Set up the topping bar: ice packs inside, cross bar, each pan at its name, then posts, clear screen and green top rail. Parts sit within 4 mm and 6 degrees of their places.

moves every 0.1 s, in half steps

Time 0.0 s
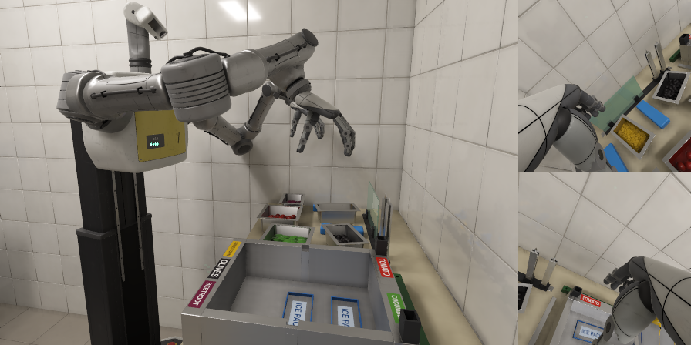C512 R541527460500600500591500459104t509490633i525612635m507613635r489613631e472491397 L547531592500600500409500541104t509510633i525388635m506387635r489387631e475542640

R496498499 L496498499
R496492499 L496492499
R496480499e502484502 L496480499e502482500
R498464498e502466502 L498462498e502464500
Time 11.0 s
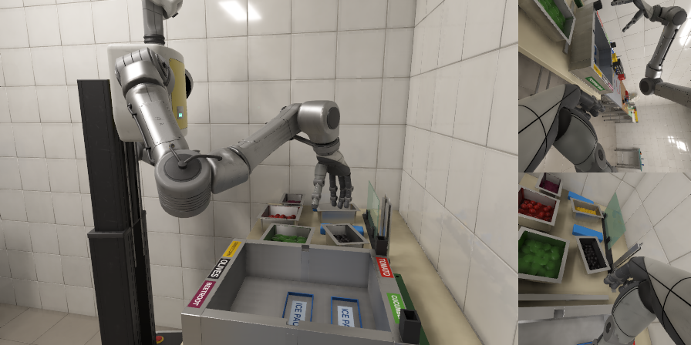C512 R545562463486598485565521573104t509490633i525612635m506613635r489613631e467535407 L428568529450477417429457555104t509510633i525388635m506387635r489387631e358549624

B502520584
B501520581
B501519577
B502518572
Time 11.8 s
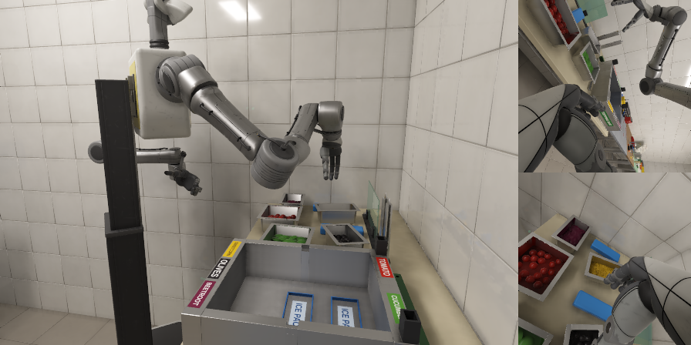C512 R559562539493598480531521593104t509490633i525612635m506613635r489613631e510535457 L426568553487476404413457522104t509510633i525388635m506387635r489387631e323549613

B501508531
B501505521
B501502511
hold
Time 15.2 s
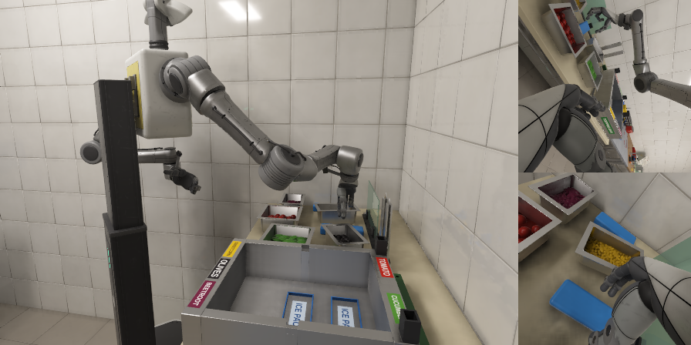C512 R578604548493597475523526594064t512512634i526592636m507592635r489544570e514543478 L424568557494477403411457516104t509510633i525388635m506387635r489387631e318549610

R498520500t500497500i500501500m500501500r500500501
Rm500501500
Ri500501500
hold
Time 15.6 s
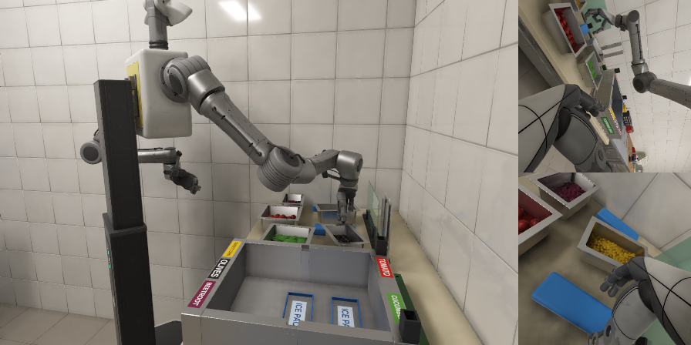C512 R578606548493597475523526594067t512510634i526593636m507593635r489544571e513544478 L424568557494477403411457516104t509510633i525388635m506387635r489387631e318549610

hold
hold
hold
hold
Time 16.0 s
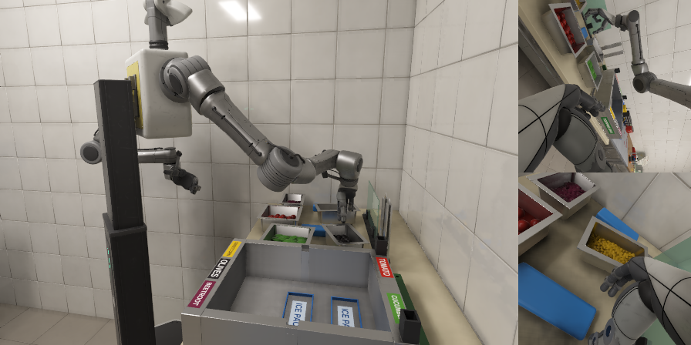C512 R578606548493597475523526594067t512509634i526593636m507593635r489544571e513544478 L424568557494477403411457516104t509510633i525388635m506387635r489387631e318549610

R492482499
R484470500
R467470499506500497500
R453482497510500497500
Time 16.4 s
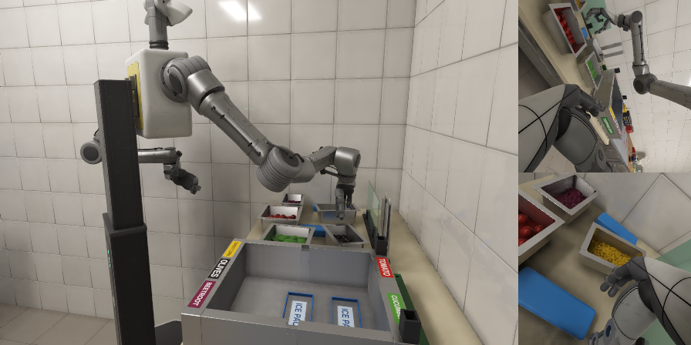C512 R576603548494597475523525594067t512509634i526593636m507593635r489544571e512544475 L424568557494477403411457516104t509510633i525388635m506387635r489387631e318549610

R447496496512500498500
R451508497510500499500
R466520501506500499500
R482526501
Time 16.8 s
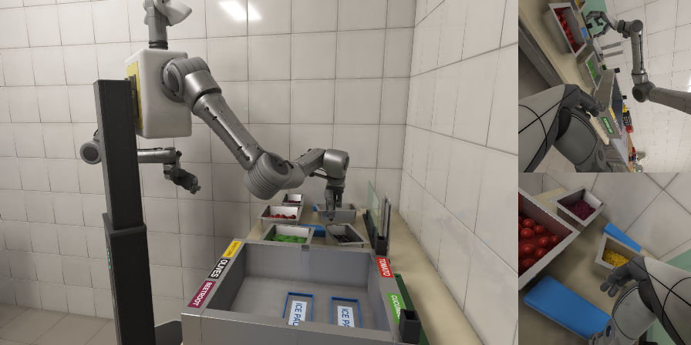C512 R565604547496598483524518595067t512509634i526593636m507593635r489544571e504547469 L424568557494477403411457516104t509510633i525388635m506387635r489387631e318549610

R492518501
R496506501
hold
hold
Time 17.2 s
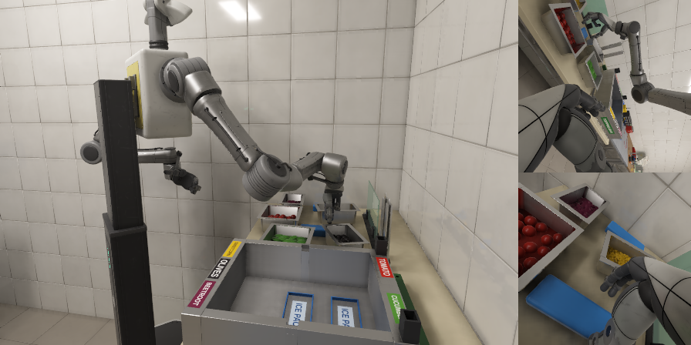C512 R565606548496598483524518595067t512509634i526593636m507593635r489544571e504548469 L424568557494477403411457516104t509510633i525388635m506387635r489387631e318549610

R492480499502500500500
R484466498506500499500e490500485
R469472496510498497500
R459492496514498496500
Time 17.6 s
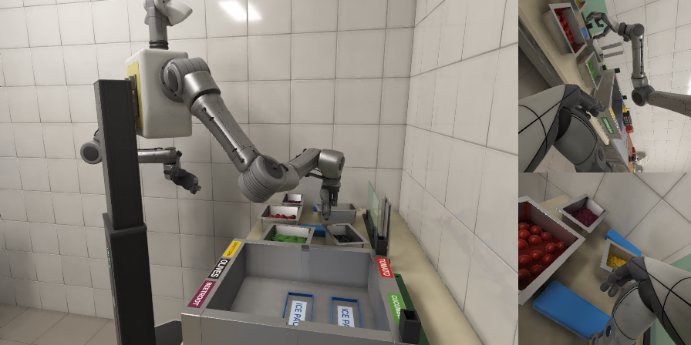C512 R561602547497599488523513596067t512509634i526593636m507593635r489544571e501548466 L424568557494477403411457516104t509510633i525388635m506387635r489387631e318549610

R465516495
R479530497506500499500
R492524501
hold
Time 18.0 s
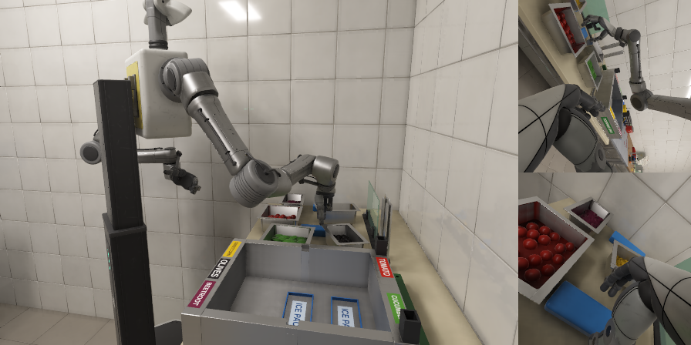C512 R557606547498600492523509597067t512509634i526593636m507593635r489544571e496551463 L424568557494477403411457516104t509510633i525388635m506387635r489387631e318549610

hold
hold
R496508501
R496520501500502500500
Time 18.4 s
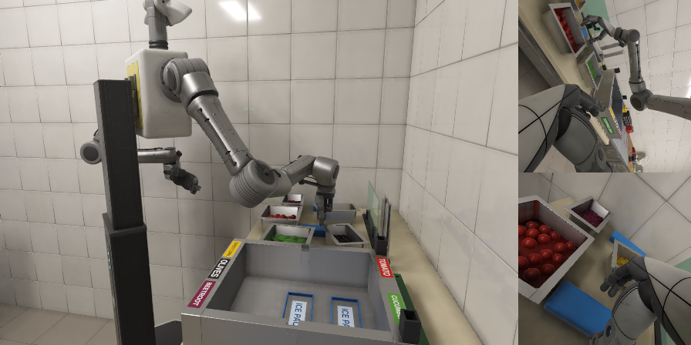C512 R557607547498600492523509597067t512509634i526593636m507593635r489544571e495551463 L424568557494477403411457516104t509510633i525388635m506387635r489387631e318549610

R498530500
R498534500t500502500i500499500m500498500
R498532500t501505500i500496500m500495500
R498524500
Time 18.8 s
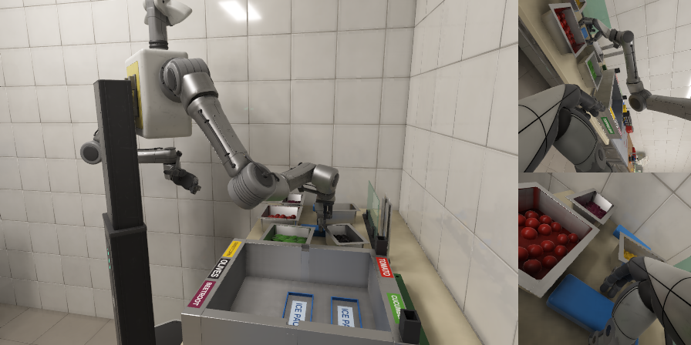C512 R557615547498600492524509597062t512512634i526591636m507590635r489544571e494553465 L424568557494477403411457516104t509510633i525388635m506387635r489387631e318549610

R498514500t501504500i500496500m500495500
R496506501t501504500i500495500m500495500
R496502501t500499500i500495500m500495500
Ri500495500m500495500
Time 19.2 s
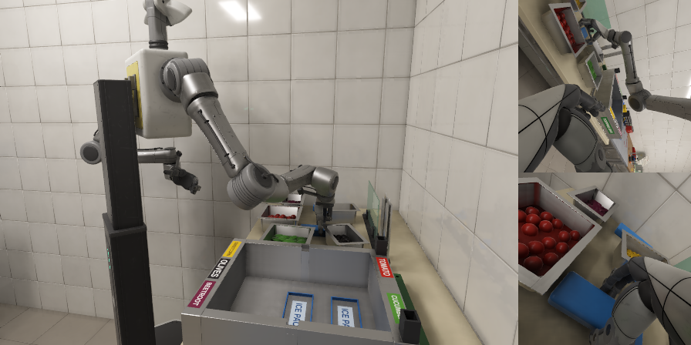C512 R557616547498600492524509597055t513514634i526585636m507584635r489544571e494553466 L424568557494477403411457516104t509510633i525388635m506387635r489387631e318549610

Ri500495500m500499500
Ri500494500m500501500
Ri500494500
Rt501509499i500497499m500496499r500500499
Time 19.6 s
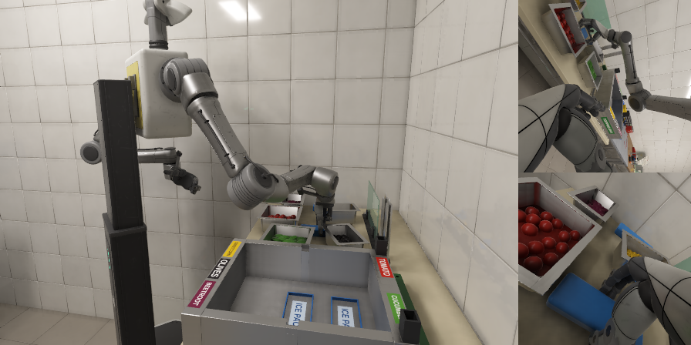C512 R557616547498600492524509597055t512512634i526580636m507584635r489544571e494553466 L424568557494477403411457516104t509510633i525388635m506387635r489387631e318549610

Rt501518498i499494498m500491498r500500497
Rt502525496i499491498m500488497
R500494500t501522497i499489498m500490498r500500497
R498478500t501523496i499488498m500489497r500500497
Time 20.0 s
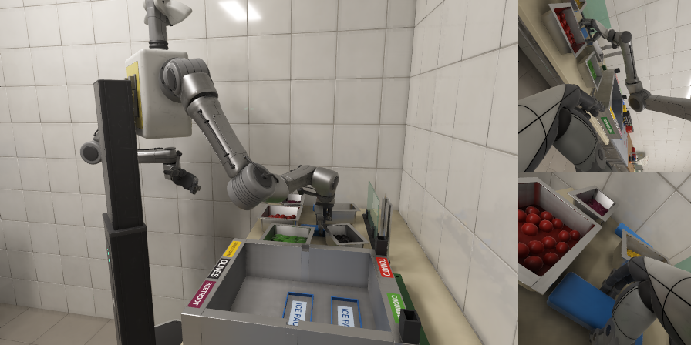C512 R557616547498600492524509597050t513515634i526581635m507582635r489544568e494553466 L424568557494477403411457516104t509510633i525388635m506387635r489387631e318549610

R498456500t501522497r500500497
R498428498t501522496r500500497
R497404496t501523496r500501497
R497390494t501523496r500501497e519472477
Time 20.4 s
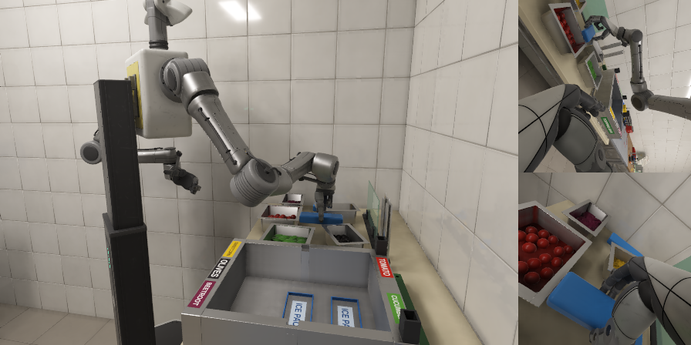C512 R557601547498600492524508597050t513515634i526581635m507582635r489544564e496550462 L424568557494477403411457516104t509510633i525388635m506387635r489387631e318549610

R497384490t501522496r500501497
R494384485t501522496
R493384479t501522496r500501498
R489392467500506500500t501522496
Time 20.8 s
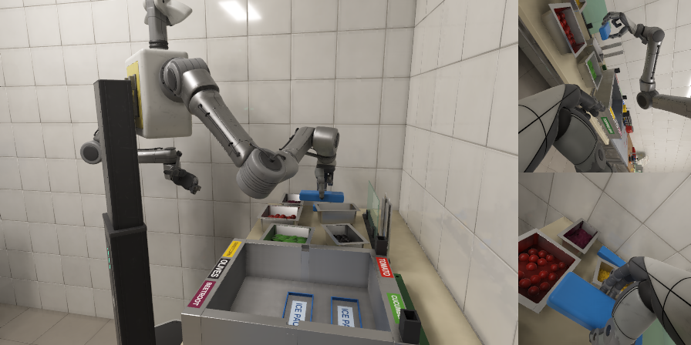C512 R556581544498600492524508597050t513515634i526581635m507582635r489545561e500542456 L424568557494477403411457516104t509510633i525388635m506387635r489387631e318549610

R485400454500510500500t501522496r500502499
R480430434500518502500t501522496
R476460421498524502500t501522496e455482442
R473488413498532502500t501522496
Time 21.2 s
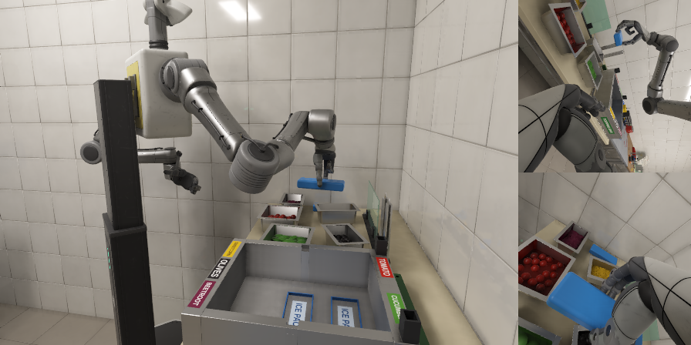C512 R552566529497600492538508592050t513515634i526581635m507582635r489547560e496535445 L424568557494477403411457516104t509510633i525388635m506387635r489387631e318549610

R472500409498538500500t501522496
R472508407500540500500t501522496
R472508407500540500500t502522497
R472508407498540500500t502522497
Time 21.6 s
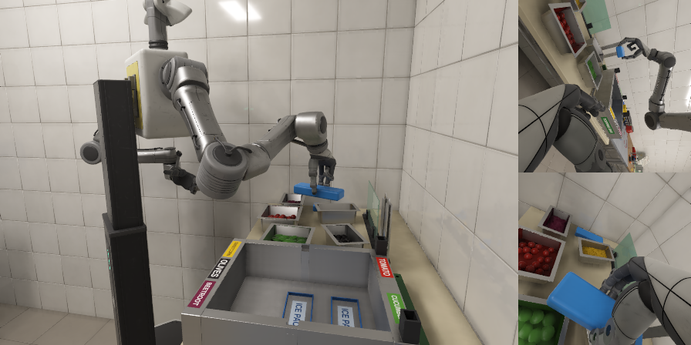C512 R547568510495600494562508578050t513515634i526581635m507582635r489547560e478535434 L424568557494477403411457516104t509510633i525388635m506387635r489387631e318549610

R472508409498538500500t502522496
R472508409498538500500t502523496e410506477
R472508409498540500500t502523496
R472508409498540500500t502522496
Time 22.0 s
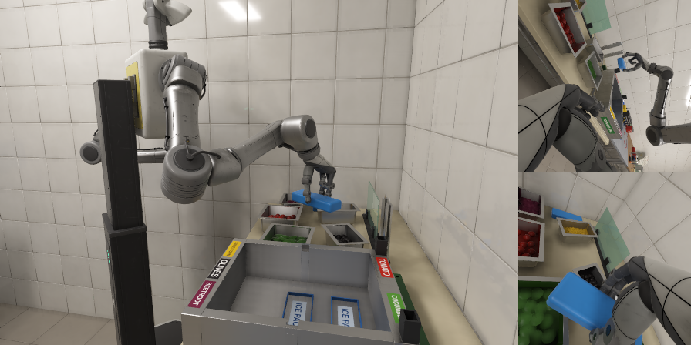C512 R542570491493600496581508558050t513515634i526581635m507582635r489547560e459536428 L424568557494477403411457516104t509510633i525388635m506387635r489387631e318549610

R474508409498540500500t502522496
R474508409498538500500t502522496
R472508409498538500500t502522496
R472508409498540500500t502522496
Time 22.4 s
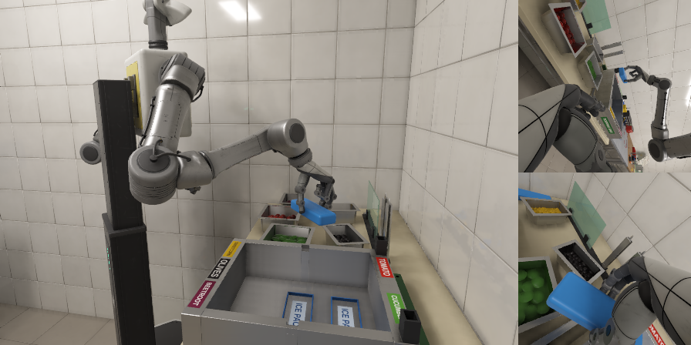C512 R537572472492600498594508533050t513515634i526581635m507582635r489547560e442536427 L424568556494477403411457516104t509510633i525388635m506387635r489387631e318549610

R474508409498540500500t502522496
R474510409498540500500t502522496
R472510409498540500500t502522496
R472510409498540502500t502522496
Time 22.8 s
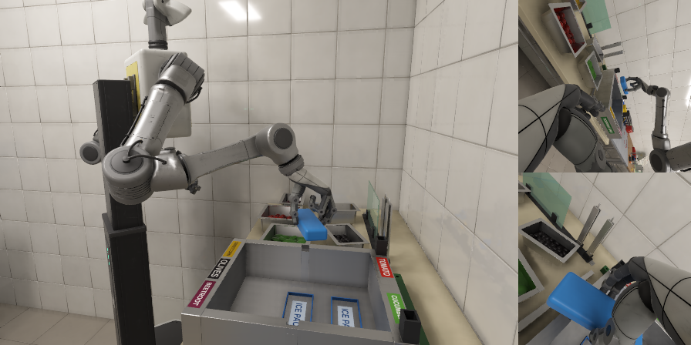C512 R532574455492600500599508509050t513515634i526581635m507582635r489547560e428537429 L424568556494477403411457516104t509510633i525388635m506387635r489387631e318549610

R472510407498538502500t502522496
R474514405498534500500t502522496
R471522401498528500500t502522496
R475546413498518500500t502522496
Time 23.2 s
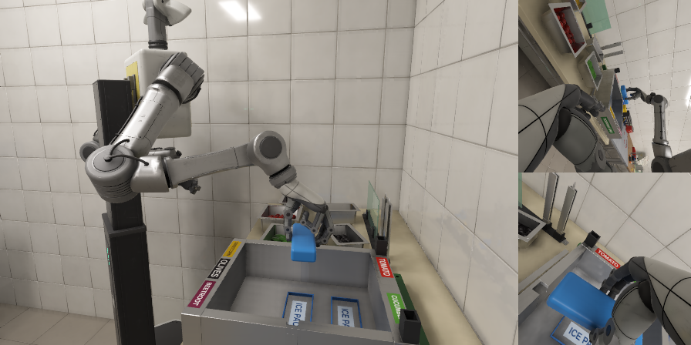C512 R526578433491600502598509483050t513515634i526581635m507582635r489547560e419536431 L424568556494477403411457516104t509510633i525388635m506387635r489387631e318549610

R479572428498510500500t502522497
R485592452t502522497
R492600471t502522496
R496592488t502523496
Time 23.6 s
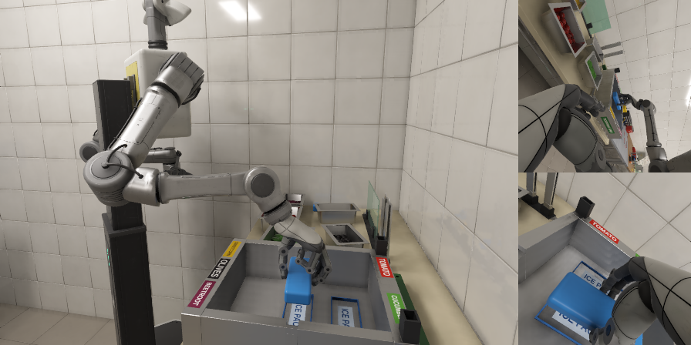C512 R523595423491600502598509480050t513515634i526581635m507582635r489547560e416540435 L424568556494477403411457516104t509510633i525388635m506387635r489387631e318549610

R500574498t502523496
R500550502t502522496e506528525
R501530504t502522496e503518518
R501512504t502522496
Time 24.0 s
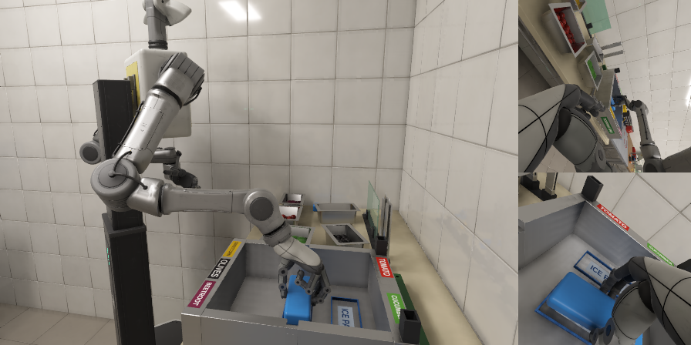C512 R523607422491600502598509480050t513515634i526581635m507582635r489547560e417545440 L424568556494477403411457516104t509510633i525388635m506387635r489387631e318549610

Rt502522496
Rt502522496
Rt502522496
Rt502522496
Rt502522496
R501496504t502522496
Rt502522496
R501496504t502522496
Rt502522496
Rt502522496
Rt502522497
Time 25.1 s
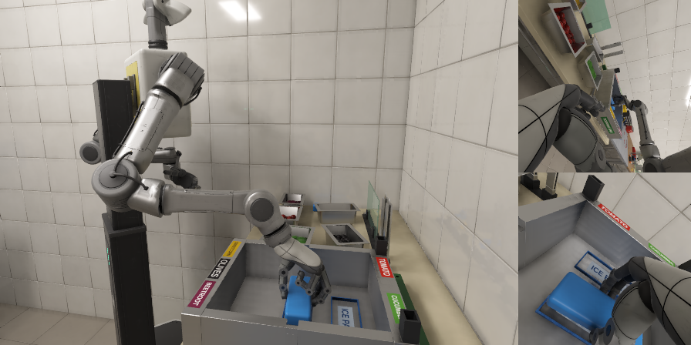C512 R523607423491600502598509480050t513515634i526581635m507582635r489547560e417545440 L424568556494477403411457516104t509510633i525388635m506387635r489387631e318549610

R500504502t502522497
R500516500t502522496m499488497
R498524500t502523496
R498524500t502523496
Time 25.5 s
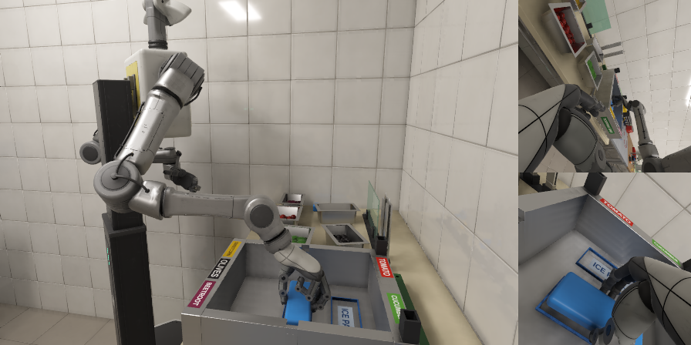C512 R523611422491600502598509480050t513515634i526581635m507581635r489547560e418546441 L424568556494477403411457516104t509510633i525388635m506387635r489387631e318549610

R500516500t502523496
Rt502523496
Rt502523496
Rt502523496
Rt502523496
R500500502t501512499i499494499m500494499
